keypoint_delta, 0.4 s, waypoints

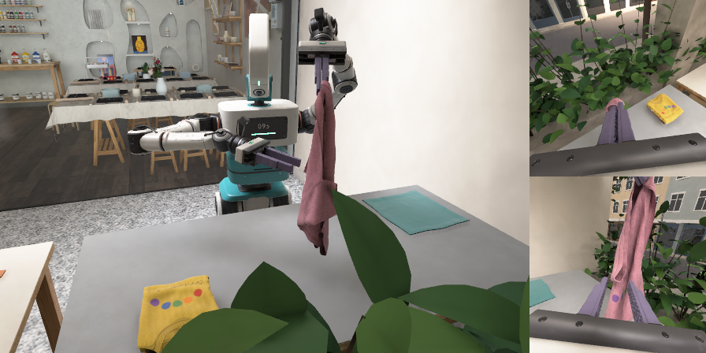R 84 367 972, 85 14 -51, -52 0 -86, 45. L 147 137 911, -8 59 -81, -99 0 11, 3. Base. Camera 1478, 0 38 92, 100 0 0

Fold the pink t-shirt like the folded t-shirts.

R504501497498500497503500504 L500500500505499500496499501 B500500500
